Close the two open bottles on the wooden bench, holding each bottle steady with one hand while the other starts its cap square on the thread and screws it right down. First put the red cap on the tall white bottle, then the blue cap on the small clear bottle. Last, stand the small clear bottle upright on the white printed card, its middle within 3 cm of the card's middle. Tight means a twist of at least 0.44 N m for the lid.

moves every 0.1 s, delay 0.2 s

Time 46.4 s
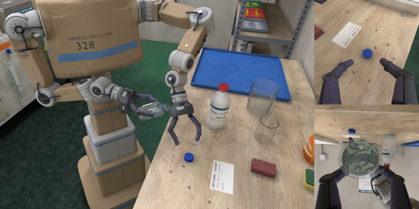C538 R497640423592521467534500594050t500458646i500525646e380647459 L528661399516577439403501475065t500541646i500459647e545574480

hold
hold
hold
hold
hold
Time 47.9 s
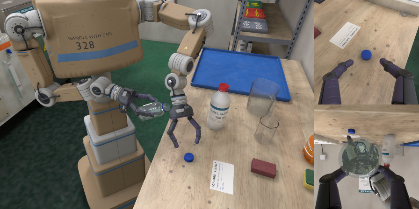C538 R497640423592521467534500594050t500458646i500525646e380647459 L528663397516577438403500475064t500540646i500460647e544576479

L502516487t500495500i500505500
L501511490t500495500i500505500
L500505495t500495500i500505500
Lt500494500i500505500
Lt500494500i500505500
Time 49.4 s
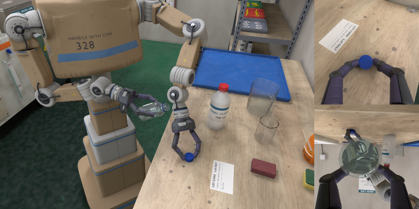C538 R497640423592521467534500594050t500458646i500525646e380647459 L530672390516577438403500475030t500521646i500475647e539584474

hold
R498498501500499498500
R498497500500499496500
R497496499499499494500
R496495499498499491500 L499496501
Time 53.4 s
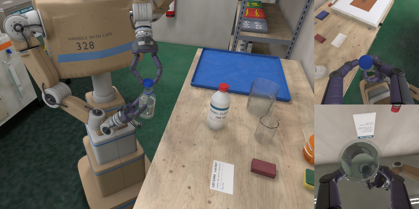C538 R490627418568428484518494598050t500458646i500525646e391643452 L492606418506580440402493481029t500521646i500475647e528529486

hold
hold
hold
L498499501
L498500502499500500500
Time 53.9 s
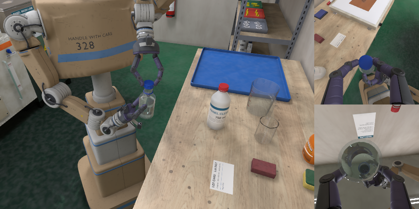C538 R490627419568428484518494598050t500458646i500525646e391643452 L492606416505580440402492481029t500521646i500475647e529531486

L498501502
L499502501
L498503501
L498503501
L498503501
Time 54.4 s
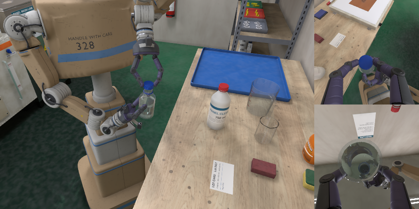C538 R490626419568428484518494598050t500458646i500525646e391643452 L492607417505580440402492481029t500521646i500475647e529531485

L499503501
L499503501
L498503501
L498504501
L498504502
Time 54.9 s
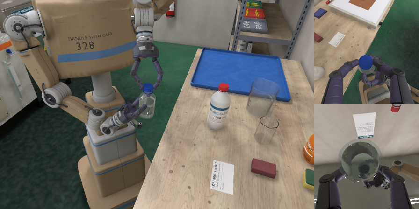C538 R490626419568428484518494598050t500458646i500525646e391643452 L492610417505580440402492481029t500521646i500475647e529532484

R499498501 L499498501
hold
hold
hold
hold
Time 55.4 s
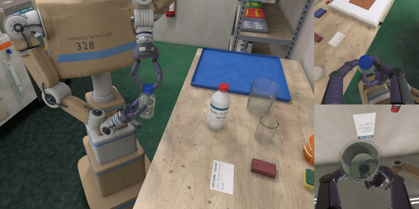C538 R490627419568428484518494598050t500459646i500525646e392643452 L492610417505580440402492481029t500521646i500475647e529533484

hold
L499498502t500493498i500512497
L499497501500499501500t500498499i500504499
L499498501501491507500t500501500i500499500
L499499501502481514500t500503500i500497500
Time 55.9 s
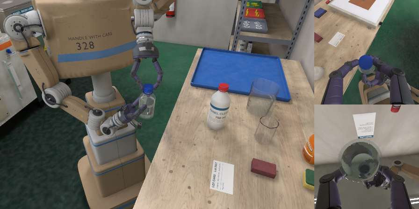C538 R490627419568428484517494598050t500459646i500525646e392643452 L492610417505580440402492481030t500521646i500475647e529533484

L499499500503472521500t500506500i500495500
L498498500503465526500t500512500i500491500
L499498500504461527500t500509500i500494500
L500499500504459527500i500497500
L499498500505458526500t500501500
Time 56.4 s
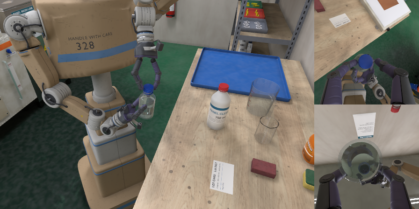C538 R490627418568428484518494598050t500459646i500525646e392643452 L492610417503585447429464439047t500531646i500468647e531535483

L499498500505458525500i500501500e500505496
L499498500506457524500e496499497
L499498500506457523500e495498497
L499498500506456521500
L499498500507455520500e493500496
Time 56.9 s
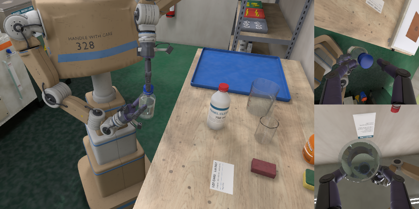C538 R490627419568428484518494598050t500459646i500525646e392643452 L492610416499591458514459410050t500534646i500467647e531537481

L499499500507455519500
L499498500507454518500e491497496
L499498500508455516500
L499498501508454515500e489497494
L499499501508453514500e488498494
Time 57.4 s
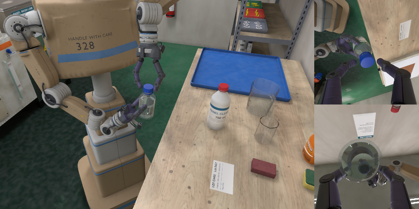C538 R490627419568428484518494598050t500459646i500525646e391643452 L492610416497595470587488452050t500534646i500467647e527536479

L500498500509454512500e487498494
L500499500509454511500e485497493
L499499500509453510500e485497494
L499498500509451508500e484499493
L500498500509452507500e483501491
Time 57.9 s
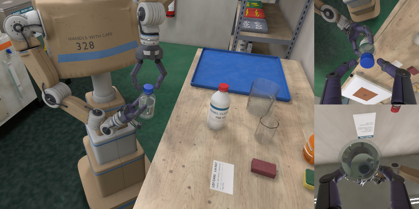C538 R490627418568428484518494598050t500459646i500525646e391643452 L492610416494598483592512538050t500534646i500467647e521535477

L500499500510452506500e482502491
L499499501510453505500e481502491
L499498501510452503500
L499499501510455501500e478506490
L499500501508465501500
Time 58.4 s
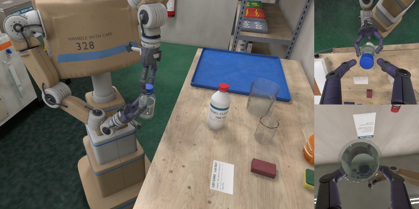C538 R490627418568428484518494598050t500459646i500525646e391643452 L492609416492600497525505597050t500534646i500467647e512534473

L499499501505474500500e486504494
L500499501503485500500
hold
hold
L499499502
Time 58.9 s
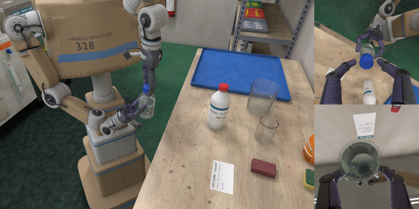C538 R490627418568428484518494598050t500459646i500525646e391643452 L492609416491600504475494597050t500534646i500467647e504536470

hold
hold
hold
hold
hold
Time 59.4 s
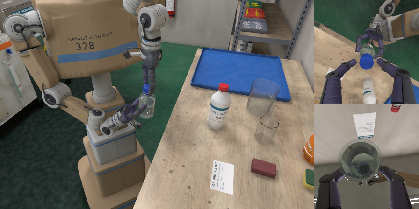C538 R490627418568428484518494598050t500459646i500525646e391643452 L492609416491600504476494597050t500534646i500467647e504536470

L500500503
hold
L500499503
hold
hold
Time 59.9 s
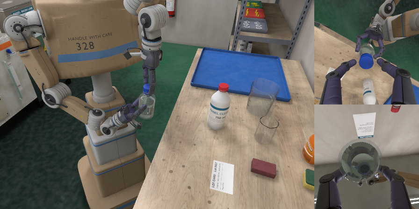C538 R490627418568428484518494598050t500459646i500525646e391643452 L492610416492600504476494597050t500534646i500467647e505536470

L499500501t500495500i500505500
L498500501
Lt500495500i500505500
Lt500495500i500506500
Lt500495500i500506500
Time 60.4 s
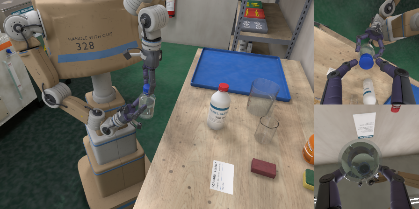C538 R490627418568428484518494598050t500459646i500525646e391643452 L492610416491600504476494597042t500530646i500471647e504536470

Lt500495500i500506500
Lt500495500i500506500
Lt500499499i500502499
Lt500487495i500521492
Lt500474489i500538481
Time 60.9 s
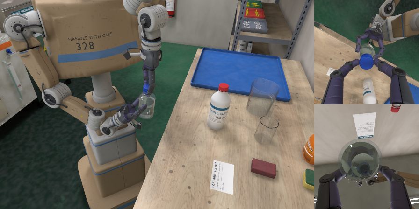C538 R490627419568428484517494598050t500459646i500525646e391643452 L492610416491600504476494597032t500524646i500476647e504536470

Lt500466482i500548470
Lt500467483i500547471
Lt500467483
hold
L499499502500502500500
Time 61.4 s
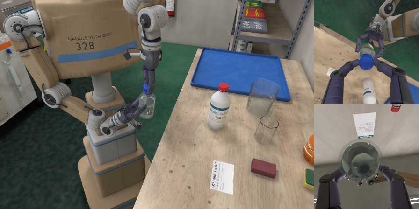C538 R490627418567428484518494598050t500459646i500525646e391643452 L492610416492600504476494597028t500522645i500477646e504537470

L499500502498515500500
L499500502497531501500
Ri500464484 L500500503497544501500
L500501502496552502500
L499500502495555502500
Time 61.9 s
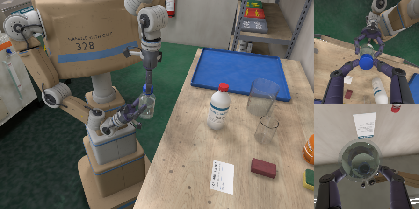C538 R490627418568428484518494598050t500459646i500525646e391643452 L492610416492600504507497600027t500522645i500477646e505535471

L499500502495555502500
L500500501495555502500
L500500501496556502500
L499500501496554501500
L499501501495554501500
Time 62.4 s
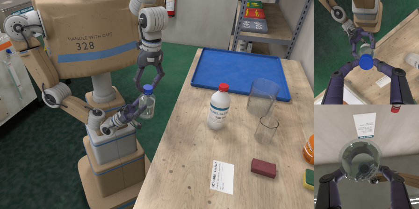C538 R490627418568428483518494598050t500459646i500525646e391643452 L492611416491600504589506545027t500522645i500477646e505531474

L499500501495555502500
L499500501495555502500
L499500501495554502500
L499500501495556502500
L499500501495556502500
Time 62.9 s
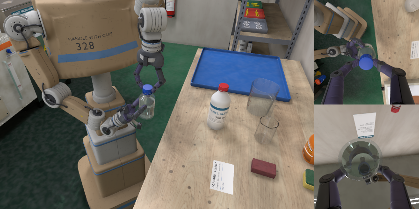C538 R490627418568428483518494598050t500459646i500525646e391643452 L492611416492600504584509447027t500521645i500477646e502528476

L499500501495554502500
L499501501495554502500
L499501501495555501500
L499500501495555501500
L498500501495554502500
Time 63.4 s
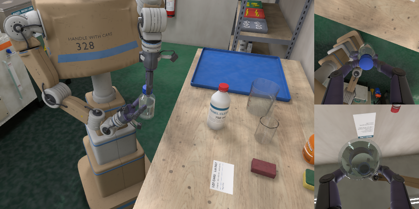C538 R490627419568428484518494598050t500459646i500525646e391643452 L492611416491600504496503400027t500521645i500477646e501527477

L498500502496549502500
L499500502496544501500
L499500501497536501500
L499501501498529501500
L499501502498524501500
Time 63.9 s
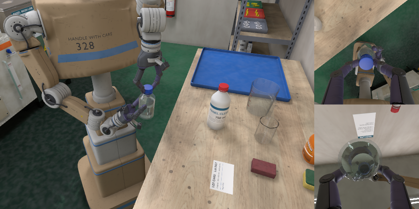C538 R490627419568428484518495598050t500459646i500525646e391643452 L492611416492600504418496443027t500521645i500477646e501527477

L499500502498521501500
L499500502498519501500
L499500502498518501500
L499500502499514501500
L499501502500510501500
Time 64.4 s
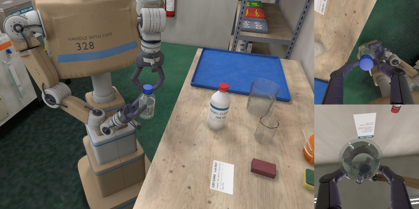C538 R490627419568428484518495598050t500459646i500526646e391643452 L492611416492600503402493480027t500521645i500478646e501527476

L499501503500507500500
L499501503499507500500
Rt500524495 L498500503499507500500
R499498501500500500500 L499499502500499500500
L500499501
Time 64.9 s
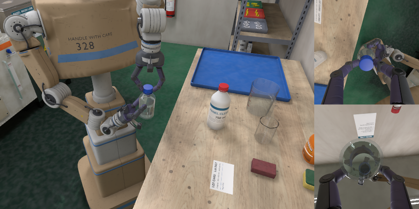C538 R490627419568428483519495598050t500460645i500527647e391643452 L492611416492600503400492496027t500521645i500478646e501527476

hold
hold
L499499502
Lt500475489i500538481
Lt500491497i500514496
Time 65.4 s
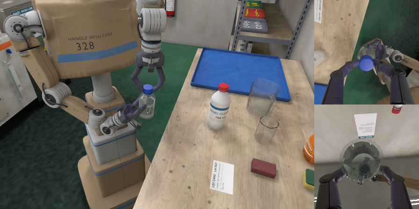C538 R490627419568428483520495598050t500460645i500527647e391644453 L492611415492600503401492493027t500521645i500478646e501528476

L499498502t500501500i500499500
L499499502495500499500t500503500i500497500
L499500503490498498500t500504500i500496500e514492510
L499500504485497498500t500510500i500491500
L500499505481496497500t500510501i500490500e527490519
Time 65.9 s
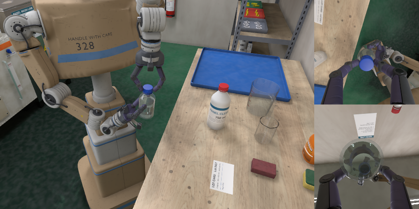C538 R490627419568428483519495598050t500460645i500527647e391644453 L492611415493600499401493493033t500524645i500475646e501526477

L499498505479495497500t500506501i500494500e530494518
L499499504479495496500e528499514
L499499503479496496500
L499499503479496497500
L498499503479495497500
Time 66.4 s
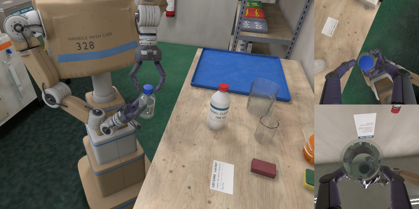C538 R490627419568428483519495598050t500460645i500527647e391643452 L492612416499593463401494487050t500534646i500467646e516522487

L498499503481495497500
L497499502485497498500
L498499501489498498500
Ri500462482 L499499501494499499500
hold
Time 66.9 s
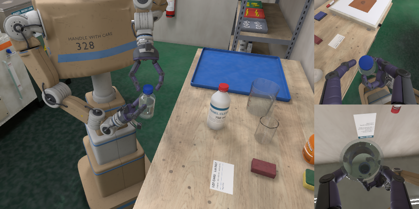C538 R490627419568428483519495598050t500460645i500527647e391643452 L492611417506575435402492482050t500534646i500467646e517520490

hold
hold
L499499501
hold
hold
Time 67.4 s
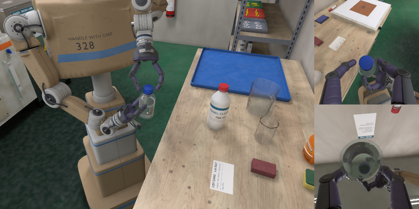C538 R490627419568428483519495598050t500459646i500526646e391643452 L492611417506573432402492482050t500534646i500467646e516520489

hold
hold
L499499500
hold
hold
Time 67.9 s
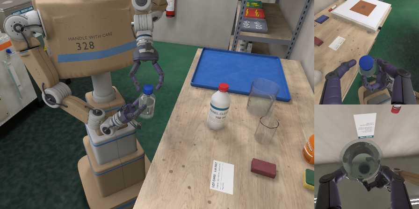C538 R490627419568428483519495598050t500459646i500526646e391643452 L492612417506573432402492482050t500534646i500467646e516520489

hold
L498498502500499499500t500495500i500505500
L498499502500498499500
R499498501 L498499502t500495500
Lt500495500i500505500
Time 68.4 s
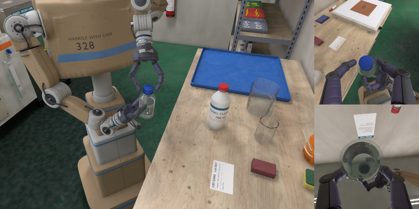C538 R490627419568428483519495598050t500459646i500526646e391643452 L492612417507573432402493481046t500531646i500468646e515520489

Lt500495500i500505500
Lt500495500i500505500
Lt500495500i500505500
Lt500499500i500501500
Lt500487495i500520493
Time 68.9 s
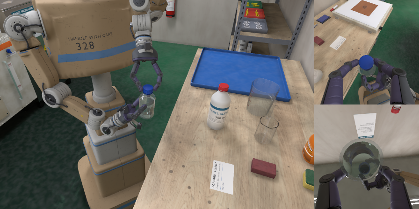C538 R490627419568428483519495598050t500459646i500526646e391643452 L492612417508573432402493480033t500524646i500474647e514520489

Lt500474488i500537482
Lt500466481i500547471
Lt500467483i500546473
Li500546472
hold
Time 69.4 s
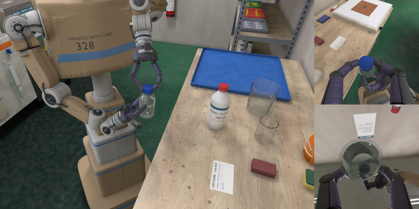C538 R490627419568428484519495598050t500459646i500526646e391643452 L491612417508573432402493480027t500521645i500477646e514520489

hold
Rt500513499i500479494 L499497502
R498499500t500499500i500499500
R497499501t500498500i500502500
R496499501t500496500i500503500 L500497501
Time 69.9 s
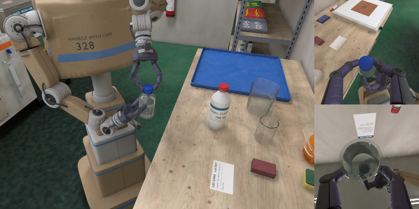C538 R490627419568428484519495598051t500459646i500527647e391643452 L491612417508573432402493480027t500521645i500477646e514520489

R488498502t500490500i500515500 L504497500
R480499504t500485500i500524499 L509499497
R473499506t500491500i500519499 L515502493
R470498506t500500499i500509499 L521503489500499499500
R472499506t500506500 L528504484499498499500e531523494
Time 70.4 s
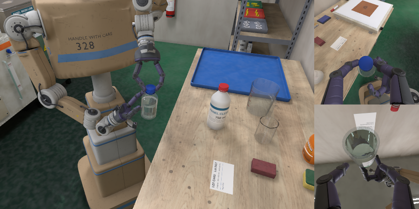C538 R484627420568428483519495598083t500446646i500545647e386645454 L494612416508573432402493480027t500521645i500477646e517520489

R477499505 L534507480499497499500e536530493
R487499503 L539510477500497499500e532532493
L540511475499497498500e526531493
L539511474499496498500e521531492
L539512473499496498500e517531492
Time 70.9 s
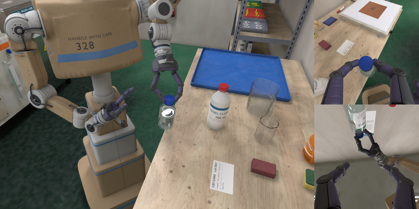C538 R473627422568429483519495598083t500450646i500550646e373648457 L512616404512573433403494476027t500521645i500477646e532532486

L538512473499497498500e511528491
R498498501 L537511473498497498500e509529491
L538510473498497498500e505528489
L538511473499496498500e499526487
L535510473499497498500e496528485
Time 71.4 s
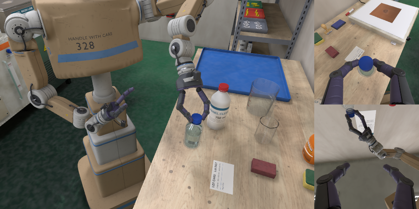C538 R473627422568428483519495598083t500450646i500550646e373648457 L534624388519572433405497470027t500521645i500477646e540548482

L531510476498497498500e495528486
L526511480
L522512483498498499500
R499499501 L514513487499498499500
L509514491
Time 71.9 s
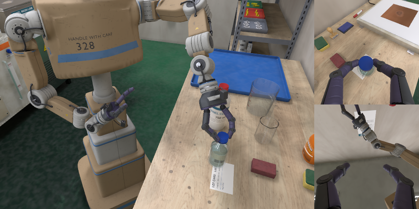C538 R473627422568428483519495598083t500450646i500550646e373648457 L553632375524571434406499465027t500521645i500477645e538562475

L505513495
L502512497499500499500
L501509499
L499506501
L498501501
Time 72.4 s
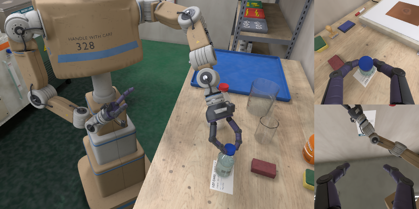C538 R473627422568428483519495598083t500450646i500550646e373648457 L557641371526570434407500463027t500521645i500477646e534571470

hold
hold
hold
hold
hold
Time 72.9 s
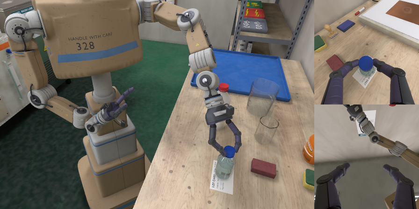C538 R473627422568428483519495598083t500450646i500550646e373648457 L557642370526570434407500463027t500521645i500477646e533573470

L498496503
hold
hold
hold
L499499501
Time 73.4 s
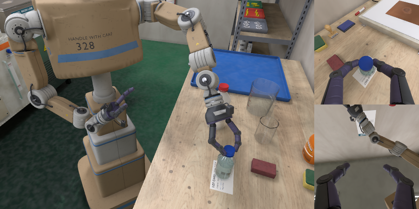C538 R473627422568428483519495598083t500450646i500550646e373648457 L557642371526570434407500463027t500521645i500477646e534572470

L499501501499499500500
L499503502
L498504502
L499503501
L499502501
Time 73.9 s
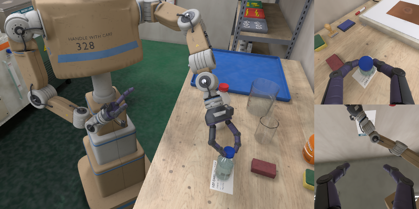C538 R473627422568428483519495598083t500450646i500550646e373648457 L557643371527570433407500462027t500521645i500477645e534574470

L498503502
L499498502
hold
hold
hold
